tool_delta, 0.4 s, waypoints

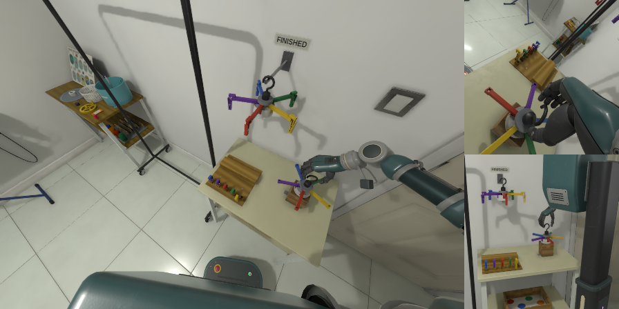R 332 571 304, 0 100 -2, -92 0 39, 52, tips 15 13 125, 21 80 126, 4 80 125, -13 81 122, -27 83 109. Base. Camera 788, 0 80 60, 100 0 0

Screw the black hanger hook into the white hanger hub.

R498496499501500399475t500514500i500487500m500487500r500487500l500488500 B500500500
